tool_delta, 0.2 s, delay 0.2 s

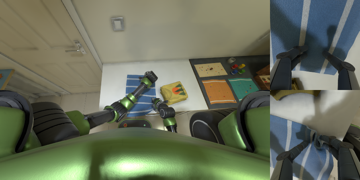R 169 796 208, -7 98 18, 33 20 -92, 35, tips 0 -27 146, 12 25 147, -12 25 147. L 117 798 433, 0 100 2, -6 -2 100, 38, tips 0 28 145, 12 -27 147, -12 -27 146. Base. Head 0 66. Camera 1602, 0 91 41, 100 0 0

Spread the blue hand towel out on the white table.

R500502504500500500506t500500500i500500500m500511503 L501501507505500500499t500501500i500500500m500500500 B500500500
